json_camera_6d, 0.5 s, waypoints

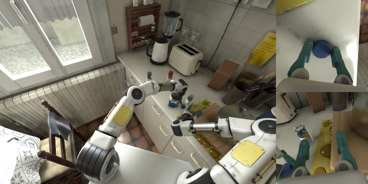R 349 117 696, 73 -36 58, 67 57 -48, 56. L 252 90 813, 0 65 76, -100 -3 3, 38. Camera 694, 0 -65 -76
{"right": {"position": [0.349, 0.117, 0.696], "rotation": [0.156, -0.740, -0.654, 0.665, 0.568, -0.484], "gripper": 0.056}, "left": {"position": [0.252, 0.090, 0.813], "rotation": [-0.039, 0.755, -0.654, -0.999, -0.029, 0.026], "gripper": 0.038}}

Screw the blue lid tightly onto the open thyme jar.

{"right": {"position": [0.350, 0.117, 0.696], "rotation": [0.157, -0.740, -0.654, 0.665, 0.568, -0.484], "gripper": 0.056}, "left": {"position": [0.252, 0.090, 0.813], "rotation": [-0.048, 0.756, -0.653, -0.999, -0.036, 0.032], "gripper": 0.024}}
